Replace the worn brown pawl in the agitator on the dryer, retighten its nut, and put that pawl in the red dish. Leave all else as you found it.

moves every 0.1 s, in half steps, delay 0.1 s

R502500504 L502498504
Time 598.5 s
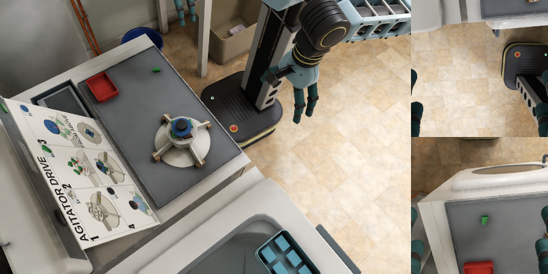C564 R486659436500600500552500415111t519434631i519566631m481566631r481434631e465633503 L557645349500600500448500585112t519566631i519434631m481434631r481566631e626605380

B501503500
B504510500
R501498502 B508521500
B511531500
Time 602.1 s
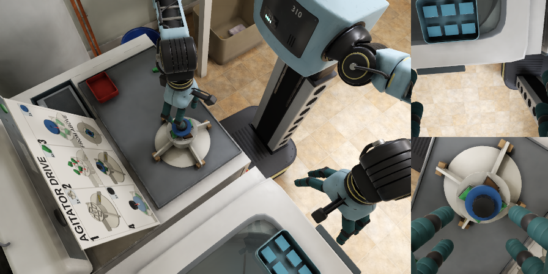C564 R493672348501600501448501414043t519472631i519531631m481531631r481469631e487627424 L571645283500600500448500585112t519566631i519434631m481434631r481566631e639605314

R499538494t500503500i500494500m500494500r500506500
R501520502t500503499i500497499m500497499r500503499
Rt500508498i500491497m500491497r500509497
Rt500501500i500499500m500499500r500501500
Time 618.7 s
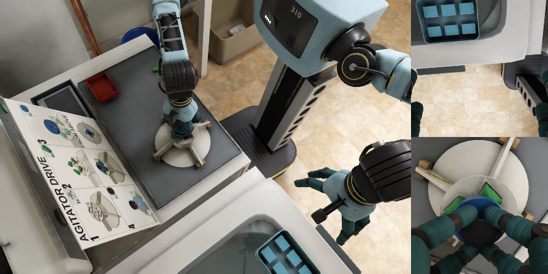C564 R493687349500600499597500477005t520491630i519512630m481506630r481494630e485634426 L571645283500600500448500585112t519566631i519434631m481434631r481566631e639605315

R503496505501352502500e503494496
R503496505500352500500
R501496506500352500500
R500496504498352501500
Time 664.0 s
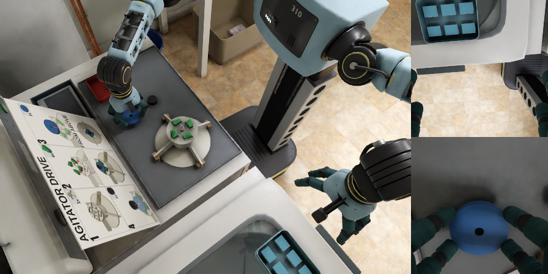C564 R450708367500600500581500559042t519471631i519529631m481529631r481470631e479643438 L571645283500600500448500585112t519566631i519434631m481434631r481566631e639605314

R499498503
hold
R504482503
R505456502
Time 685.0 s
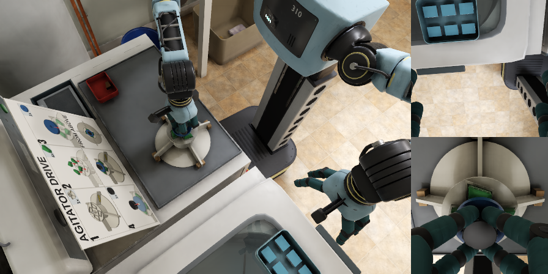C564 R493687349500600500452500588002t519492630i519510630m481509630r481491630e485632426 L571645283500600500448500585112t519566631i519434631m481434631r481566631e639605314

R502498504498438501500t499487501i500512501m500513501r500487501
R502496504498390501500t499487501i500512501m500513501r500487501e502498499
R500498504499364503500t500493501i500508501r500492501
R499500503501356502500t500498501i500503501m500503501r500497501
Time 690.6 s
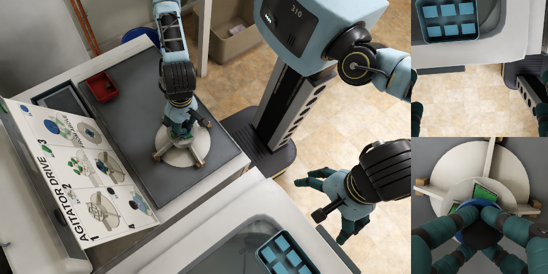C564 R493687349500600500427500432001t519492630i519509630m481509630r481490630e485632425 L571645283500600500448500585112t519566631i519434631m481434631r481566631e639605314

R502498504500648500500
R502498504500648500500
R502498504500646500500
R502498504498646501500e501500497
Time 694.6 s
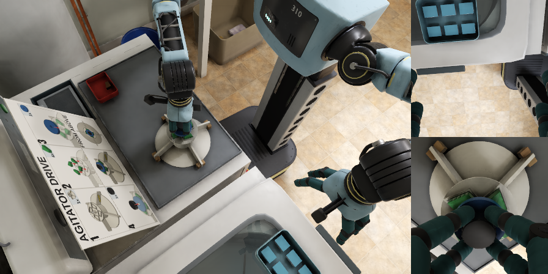C564 R493687349500600500505500600007t519488631i519512632m481513631r481486632e485633426 L571645283500600500448500585112t519566631i519434631m481434631r481566631e639605314

Rt500505498i500492497m500496498r500506497
R501498502t500510496i500484494m500490495r500514494
Rt500514494i500479490m500483491r500520491
Ri500480490m500483491r500519491
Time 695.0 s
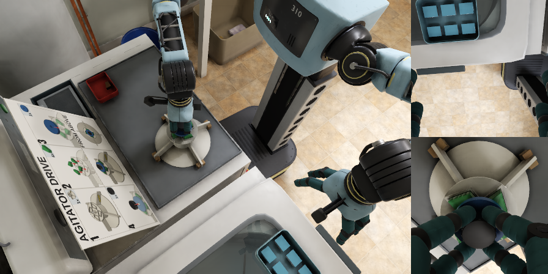C564 R493687349500600500502500600002t519491630i519509631m481510631r481490630e485633426 L571645283500600500448500585112t519566631i519434631m481434631r481566631e639605314

R502496504498524501500i500480490r500517492
R502496504498570501500t499507497i500486493m500489495r500511495
R502496504500612500500e501498497
R501496502500636500500i500485493m500488495r500512495
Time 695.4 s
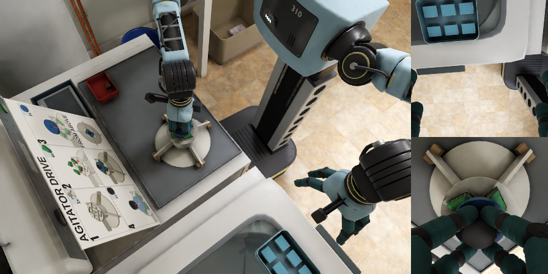C564 R493687349500600500523500597001t519491630i519509631m481509630r481490630e485633426 L571645283500600500448500585112t519566631i519434631m481434631r481566631e639605314

R501496502500644500500t499509496i500483491m500486493r500514493
R501498502500646500500t499510495i500481490m500484492r500516492e501498497
R502498504499648498500t499511495m500483491r500517492
R502496504499648498500
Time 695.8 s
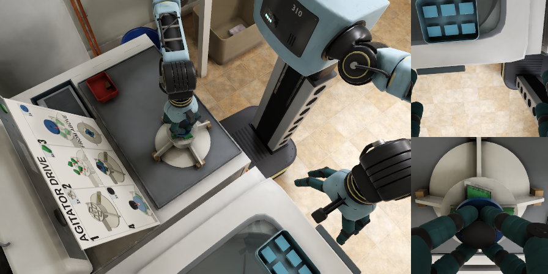C564 R493687349500600500591500542001t519491630i519508631m481509630r481490630e485633426 L571645283500600500448500585112t519566631i519434631m481434631r481566631e639605314

R500496504499648498500m500484492e501496497 Le496500500
R500496504500646500500
R500496504500646500500
R502496504500646500500
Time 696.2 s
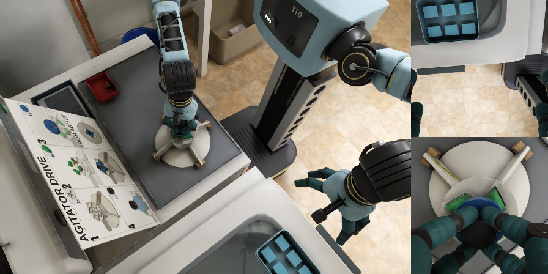C564 R493687349500600500595500470001t519491630i519508631m481509630r481491630e485632426 L571645283500600500448500585112t519566631i519434631m481434631r481566631e639605315

R502496504499648498500e503498494
R502496504499648498500
R502496504499648498500
R502496504499648498500e503496496
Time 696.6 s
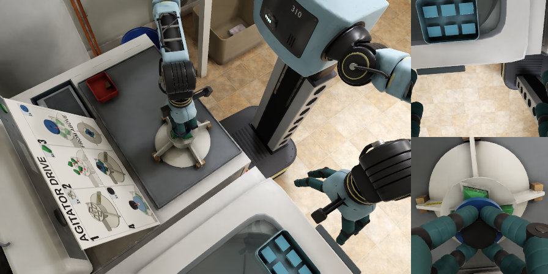C564 R493687349500600500542500409001t519491630i519508631m481509630r481491630e485632426 L571645283500600500448500585112t519566631i519434631m481434631r481566631e639605315

R502496504500648500500
R502496504500646500500
R502496504500646500500
R502496504498646501500e501498502
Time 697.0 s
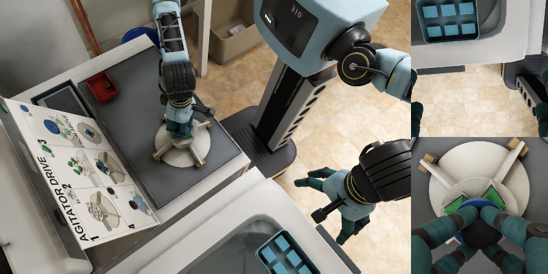C564 R493687349500600500461500408001t519491630i519508631m481509630r481491630e485632425 L571645283500600500448500585112t519566631i519434631m481434631r481566631e639605315

R502496504498648501500
R502496504500648500500
R502496504499648498500e501498502
R502496504499648498500
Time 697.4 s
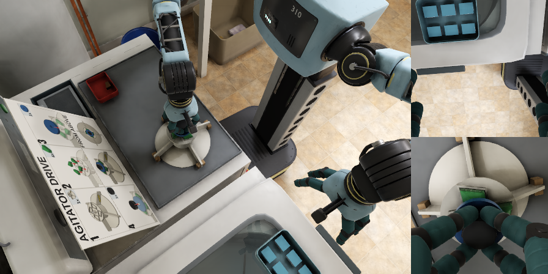C564 R493687349500600500403500478001t519492630i519509631m481509630r481491630e485632425 L571645283500600500448500585112t519566631i519434631m481434631r481566631e639605315

R502496504498648501500
R502496504500646500500e502496499
R502496504500646500500
R502496504500646500500
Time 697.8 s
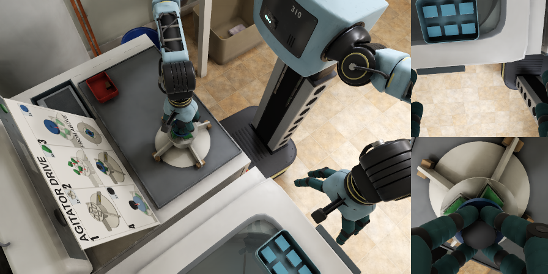C564 R493687349500600500418500557001t519492630i519509631m481509630r481491630e485632426 L571645283500600500448500585112t519566631i519434631m481434631r481566631e639605315

R502498504500620500500t499505498i500490496m500491496r500508497
R502496504500574500500t500501500i500501500m500501500r500501500
R502496504500506500500t500498500i500502500m500502500r500498500
R502498504500440500500t500496500i500503500m500504500r500496500e502496499
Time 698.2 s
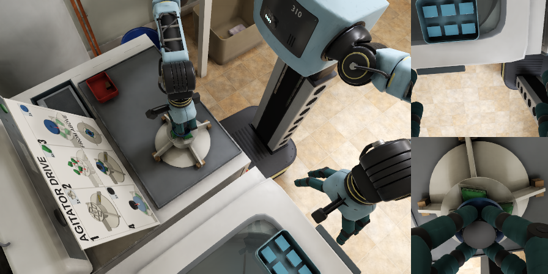C564 R493687349500600500456500590004t519490630i519511631m481511631r481490631e485632426 L571645283500600500448500585112t519566631i519434631m481434631r481566631e639605315

R502498504498394501500t499489500i500511500m500510500r500490500 Le497506495
R502498504498370501500t499487500i500512499m500512500r500488499
R502498504498362501500t499489500m500510500r500492500
R500498504500358500500t500497500i500503499m500504500e503498496
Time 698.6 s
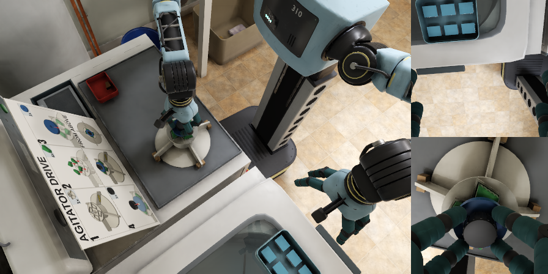C564 R493687349500600500415500553026t519479630i519521631m481521631r481480631e485632426 L571645283500600500448500585112t519566631i519434631m481434631r481566631e639605314

R499498503500358500500m500500501
R499498503501358502500i500499500m500499500
R501498502501360502500m500499500
R502498504500360500500e503502496
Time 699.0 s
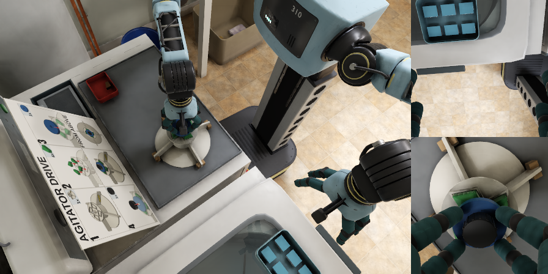C564 R493687349500600500403500475028t519478630i519522631m481522631r481478631e485632426 L571645283500600500448500585112t519566631i519434631m481434631r481566631e639606314

R502500504500360500500
R500500504500358500500
R500500504500358500500e503498501
R500498504500358500500
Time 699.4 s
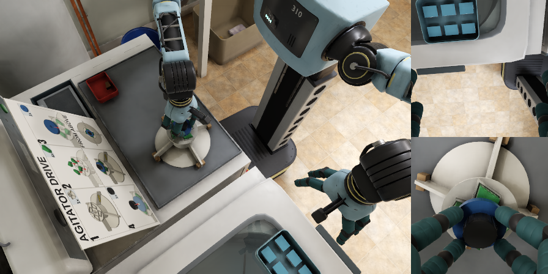C564 R493687349500600500459500409028t519478630i519522631m481522631r481478631e485633426 L571645283500600500448500585112t519566631i519434631m481434631r481566631e639605314

R501498502500360500500
R501498502500360500500
R501498502500360500500e504496498
R502498504498360501500
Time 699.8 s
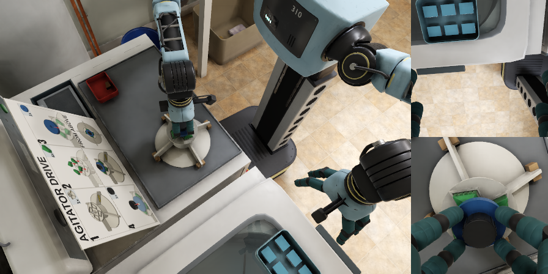C564 R493687349500600500528500404028t519478630i519522631m481522631r481478631e485633426 L571645283500600500448500585112t519566631i519434631m481434631r481566631e639606314

R500498504498358501500
R502498504499358503500
R502498504501358502500
R502498504501360502500e503500494
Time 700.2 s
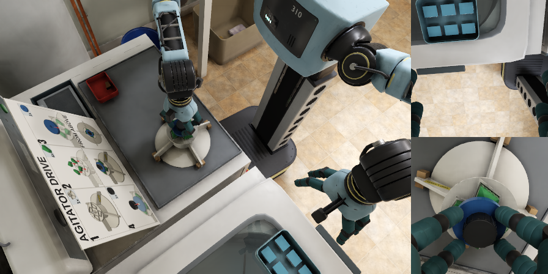C564 R493687349500600499588500453028t519478630i519522631m481522631r481478631e485632426 L571645283500600500448500585112t519566631i519434631m481434631r481566631e639606314

R501500502501360502500t500503500i500496500m500495500r500505500
R499500503500360500500
R500500504500358500500t500503500i500496500e501498497
R500498504500358500500t500503500i500496500m500495500r500505500
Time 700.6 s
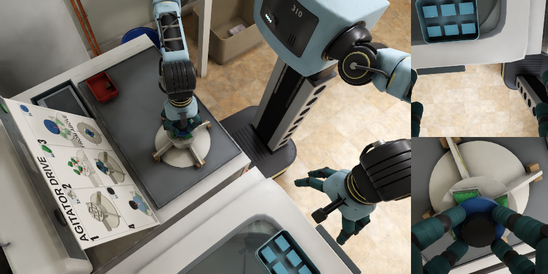C564 R493687349500600500592500540022t519481630i519519631m481518631r481482631e485633426 L571645283500600500448500585112t519566631i519434631m481434631r481566631e639605314

R500498504498382501500t500503500i500496500
R502498504498426501500t500503500i500496500m500495500r500504500
Rt500503500i500496500m500495500r500505500
Rt500503500i500496500m500495500
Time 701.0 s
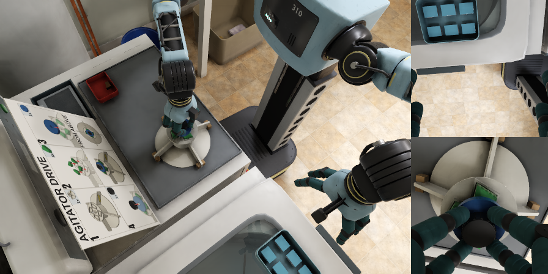C564 R493687349500600500560500580014t519484630i519515631m481514631r481485631e485633426 L571645283500600500448500585112t519566631i519434631m481434631r481566631e639605314

Rt500503501i500496500m500495500r500499500
Rt500503501i500501500m500501500
R499498503500506500500t500502499i500495498m500495498r500507498
R499500503500538500500t500506496i500488495m500488494r500515494
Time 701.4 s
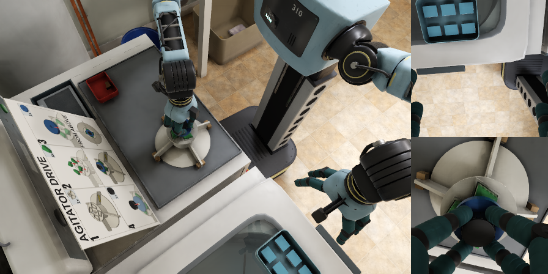C564 R493687349500600500559500581010t519486631i519513631m481512631r481486631e485633426 L571645283500600500448500585112t519566631i519434631m481434631r481566631e639605314

R501500502500576500500t500507496i500486494m500485493r500516493e502498495
R502498504500606500500t500507497i500487495r500514494
R502496504500618500500i500487495m500486494
R499496503500622500500t499508497i500486494m500484493r500516493e501498497
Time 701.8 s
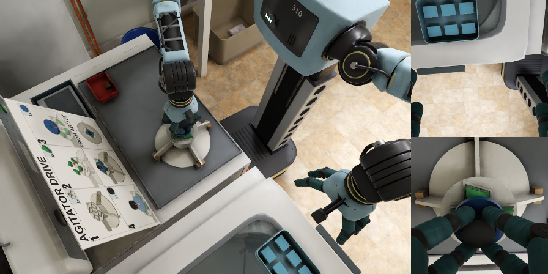C564 R493687349500600500586500550005t519488629i519510630m481509630r481490630e485633426 L571645283500600500448500585112t519566631i519434631m481434631r481566631e639605314

R499498503500622500500t499509497i500485493m500483492r500518492
R500498504500624500500t499509496i500484492m500482491
R500498504500624500500e501496497 Le497500499
R500498504499624498500
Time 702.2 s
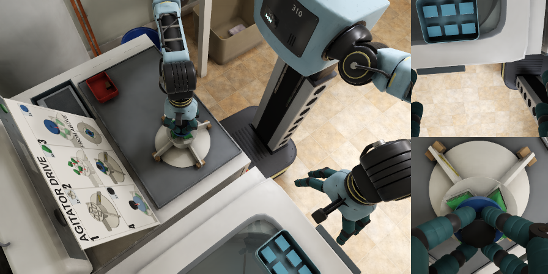C564 R493687349500600500597500475004t519489629i519509630m481509630r481491630e485633426 L571645283500600500448500585112t519566631i519434631m481434631r481566631e639605314

R500496504499622498500
R500496504499622498500
R500498504500622500500e503498496
R503498505500624500500t500507497i500486493m500484492r500516492
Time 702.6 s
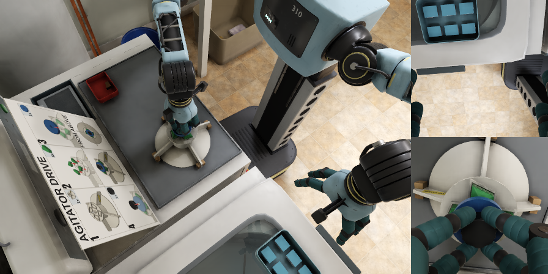C564 R493687349500600500565500424004t519489629i519509630m481509630r481491630e485633426 L571645283500600500448500585112t519566631i519434631m481434631r481566631e639605314

R503498505500624500500i500486494m500485493r500515493
R503498505499626498500i500487494r500514493e501498497 Le496500497
R503498505499626498500t499506498m500486493
R503498505499626498500r500514494
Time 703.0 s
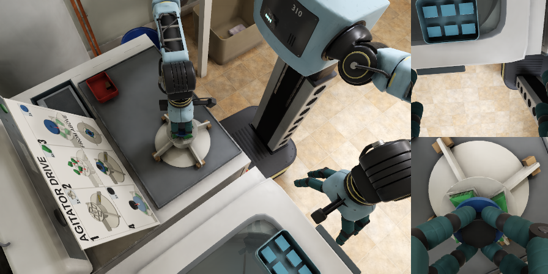C564 R493687349500600500500500400004t519489629i519510630m481509630r481491630e485633426 L571645283500600500448500585112t519566631i519434631m481434631r481566631e639605314

R503498505500626500500m500486494r500513494
R503498505500626500500i500488495m500487494e503498496 Le495500498
R503498505500626500500t499505498i500489495r500512495
R503498505499626498500i500490495m500488494r500511495
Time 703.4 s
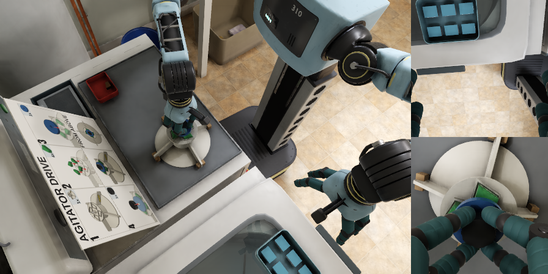C564 R493687349499600500428500431005t519489630i519510630m481509630r481491630e485632426 L571645283500600500448500585112t519566631i519434631m481434631r481566631e639605314

R504498503499626498500t500504499i500490496m500489495r500510496
R504498503499626498500i500491496e501498497 Le495500498
R504498503500620500500t500507497i500488494m500486493r500513494
R504498503500590500500t499510496i500484492m500482491r500516492
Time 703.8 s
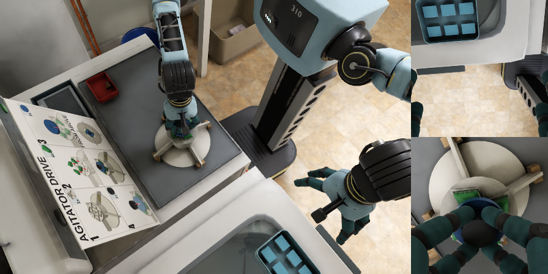C564 R493687349500600500401500486005t519488630i519509630m481508630r481493630e485633426 L571645283500600500448500585112t519566631i519434631m481434631r481566631e639605314

R504496503500556500500i500484492
R503496501498534501500
R503496501498526501500
R503496501498530501500
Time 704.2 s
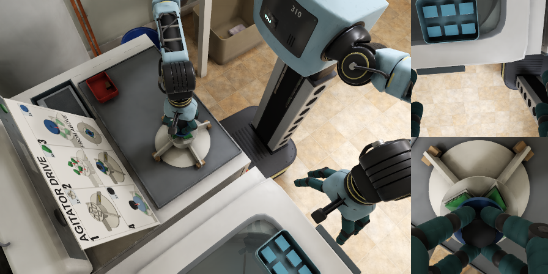C564 R493687349500600500402500520004t519489630i519509630m481507630r481494629e485632426 L571645283500600500448500585112t519566631i519434631m481434631r481566631e639605315

R503496501497534499500
R503496501497528499500
hold
hold
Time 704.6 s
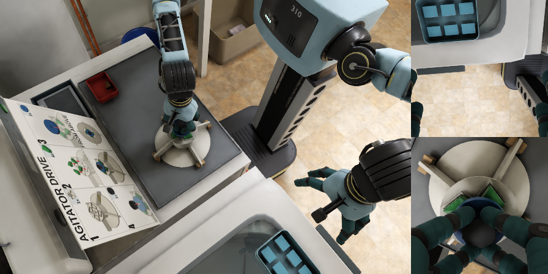C564 R493687349500600500406500534004t519489630i519509630m481507630r481495629e485633426 L571645283500600500448500585112t519566631i519434631m481434631r481566631e639605315

hold
R503496501500504500500
hold
hold
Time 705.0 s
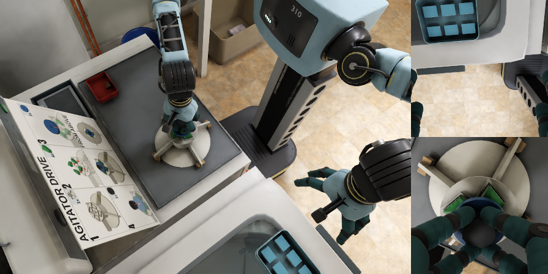C564 R493687349500600500407500536004t519489630i519509630m481507630r481495629e485633426 L571645283500600500448500585112t519566631i519434631m481434631r481566631e639605315

hold
R503496501498536501500
R503496501498564501500e501494502
R503496501498564501500
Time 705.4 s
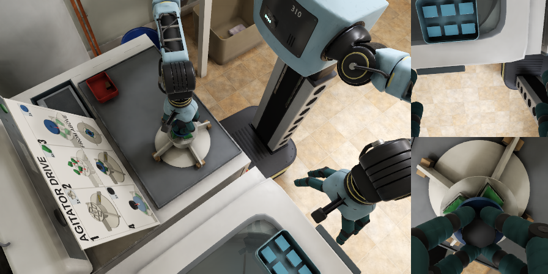C564 R493687349500600500410500543004t519488630i519508630m481507630r481495629e485633426 L571645283500600500448500585112t519566631i519434631m481434631r481566631e639605315

Rt500510496m500483492r500513493
hold
hold
hold
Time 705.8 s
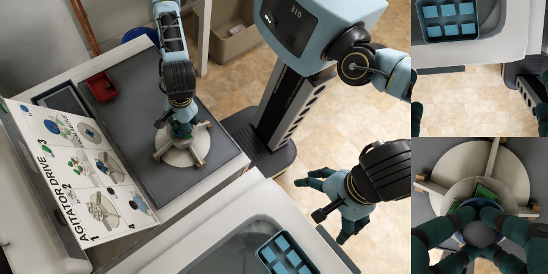C564 R493687349500600500421500561002t519489630i519508629m481508630r481495629e485632426 L571645283500600500448500585112t519566631i519434631m481434631r481566631e639605315

R501496502498494501500i500485493m500482491
R501496502498482501500t499503498i500493496m500491495r500505496
R501496502498474501500t499490501i500510501m500509500r500488501
R501496502500472500500t499481501i500521501m500521501r500476502
R502496504500478500500t500481501i500523501m500523501r500475502
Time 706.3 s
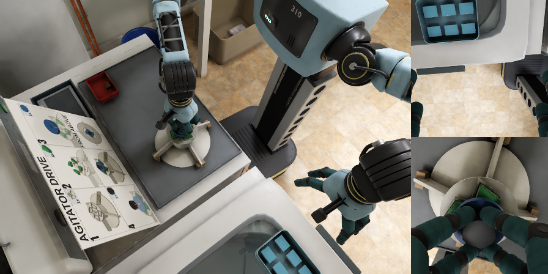C564 R493687349500600500416500554005t519487630i519509629m481509630r481493629e485632426 L571645283500600500448500585112t519566631i519434631m481434631r481566631e639605315

R502498504i500519501m500518501r500480501
Rt500496500i500508500m500508500r500492500
Ri500502500m500502500r500498500
Ri500499500r500501500
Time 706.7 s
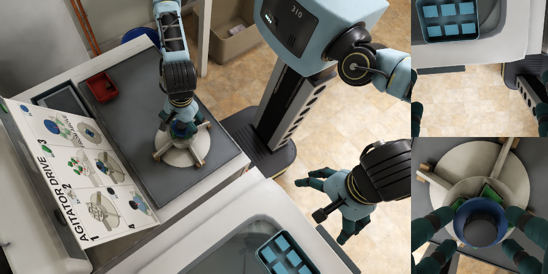C564 R493687349500600500411500546046t519469631i519532631m481531631r481468631e485632426 L571645283500600500448500585112t519566631i519434631m481434631r481566631e639605315

Rm500499500
R500484504
R499460507
R492434520t500495500i500505500m500505500r500495500
R478416541
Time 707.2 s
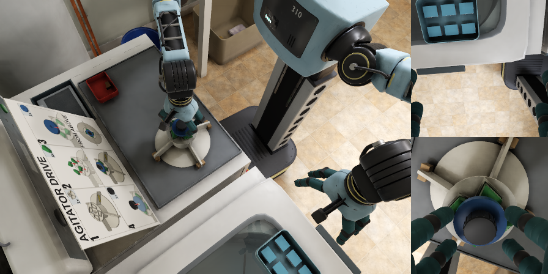C564 R493684349500600500411500546046t518469631i519531631m481531631r481469631e485630426 L571645283500600500448500585112t519566631i519434631m481434631r481566631e639605315

R464418569t500489500i500511500m500512500r500489500e467460562
R447432593t500489500i500511500m500511500r500489500
R438448611t500491500i500510500m500510500r500490500
R433458618t500488500i500514500m500513500r500487500
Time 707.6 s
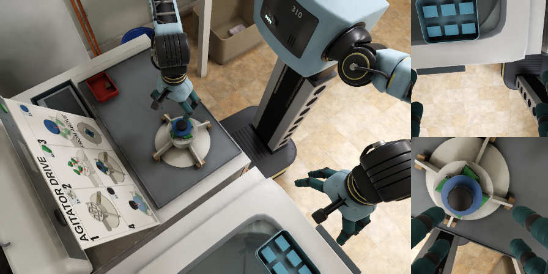C564 R488672358499600499411500546066t518458631i519540631m481541631r481460631e480625434 L571645283500600500448500585112t519566631i519434631m481434631r481566631e639605315

R432460621i500510500
R434462620t500485500i500516500m500516500r500484500
R441466608t500492500i500509500m500509500r500491500e484492599
R451474589t500490500i500512500m500512500r500488500e492490579
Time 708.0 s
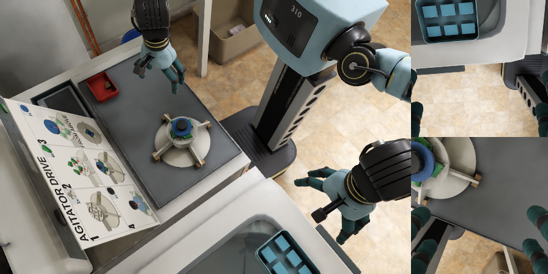C564 R477665376499600499411500546094t518444631i519554631m481554632r481446632e474624453 L571645283500600500448500585112t519566631i519434631m481434631r481566631e639605315

R469482561t500494500
R482490534
hold
hold
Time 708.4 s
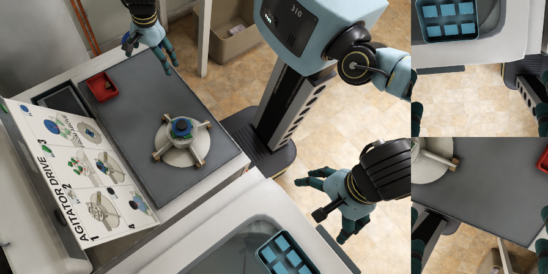C564 R471662388500600499411500546111t518434631i519566631m481566632r481434632e473623463 L571645283500600500448500585112t519566631i519434631m481434631r481566631e639605314

hold
hold
hold
hold
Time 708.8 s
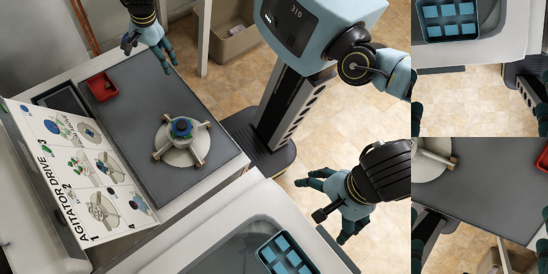C564 R470662388500600500411500546111t518434631i519567631m481567632r481434632e473623463 L571645283500600500448500585112t519566631i519434631m481434631r481566631e639605314

hold
hold
hold
hold
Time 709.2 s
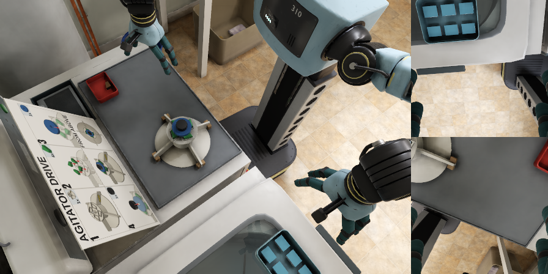C564 R470662388500600500411500546111t518434631i519567631m481567632r481434632e473623463 L571645283500600500448500585112t519566631i519434631m481434631r481566631e639605315

hold
hold
hold
hold
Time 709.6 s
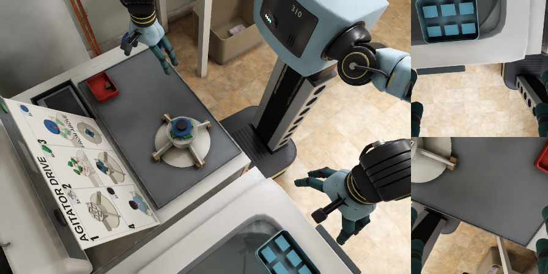C564 R470662388500600500411500546111t518434631i519567631m481567632r481434632e473623463 L571645283500600500448500585112t519566631i519434631m481434631r481566631e639605315

done
